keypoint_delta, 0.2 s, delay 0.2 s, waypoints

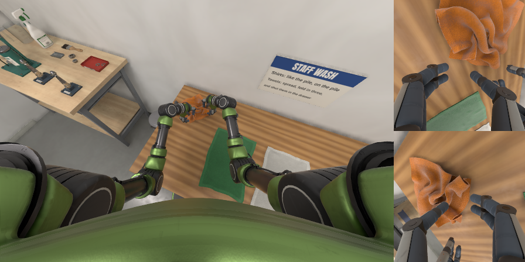R 70 745 551, -21 95 25, 64 32 -69, 40, tips 0 -29 146, 12 28 147, -12 29 147. L -46 742 486, 23 95 21, 74 -31 60, 40, tips 0 29 146, 12 -28 146, -12 -28 147. Base. Head 0 63. Camera 1663, 0 89 45, 100 0 0

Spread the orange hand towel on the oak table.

R484546505503489520484496520t500500500i500500500m500500500 L511543520497490523517496518t500500500i500500500m500500500 B500500500
